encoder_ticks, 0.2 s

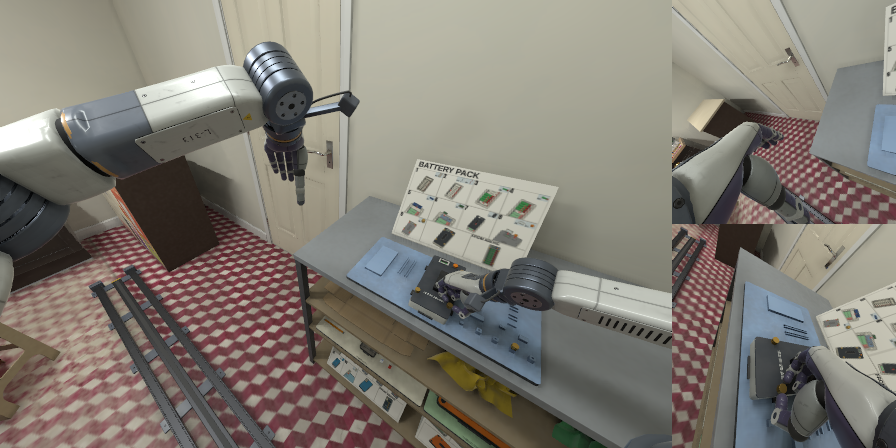R joints 76 98 -96 128 58 -42 36, 411 -392 41, -2 -1 -100, 99 14 -3, 7, tips 17 31 106, 18 63 108, 7 43 73, -10 42 64, -22 39 57. L joints 111 11 -83 82 -106 91 -110, 589 -40 341, 0 0 -100, -100 0 0, 96, tips 15 12 123, 21 -106 124, 4 -106 125, -13 -107 122, -28 -104 102. Torso joints 682. Base. Camera 135 -20 560, 79 -18 -58, -23 -97 0
2909,3158,955,3503,2705,1573,2453,7,17,31,106,18,63,108,7,43,73,-10,42,64,-22,39,57,3314,2171,1101,2980,845,3088,796,96,15,12,123,21,-106,124,4,-106,125,-13,-107,122,-28,-104,102,682,0,0,2048

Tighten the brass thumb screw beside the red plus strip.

2886,3159,986,3433,2992,1641,2025,8,17,30,107,17,62,107,7,43,74,-10,42,64,-22,39,58,3315,2171,1100,2979,845,3088,796,96,15,12,123,21,-106,124,4,-106,125,-13,-107,122,-28,-104,102,682,0,0,2048
